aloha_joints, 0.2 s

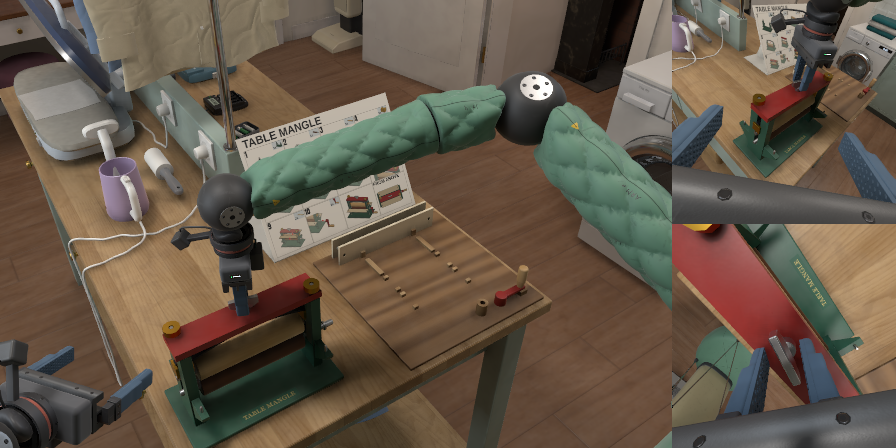R joints 112 5 -106 85 -66 79 11, 751 214 237, -1 0 -100, 89 -46 -1, 30. L joints -45 83 62 119 -48 49 -40, 629 471 365, 53 -76 -37, -82 -58 0, 110. Torso joints 686. Base. Camera 1 536 1032, 64 -45 -62, -58 -81 -1
[-0.790, 1.448, 1.090, 2.084, -0.830, 0.856, -0.702, 1.00, 1.956, 0.095, -1.847, 1.481, -1.153, 1.385, 0.194, 0.28, 0.686, 0.000, 0.000, 0.000]

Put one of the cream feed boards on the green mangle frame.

[-0.790, 1.448, 1.089, 2.084, -0.830, 0.856, -0.702, 1.00, 1.968, 0.098, -1.839, 1.470, -1.138, 1.410, 0.191, 0.23, 0.686, 0.000, 0.000, 0.000]
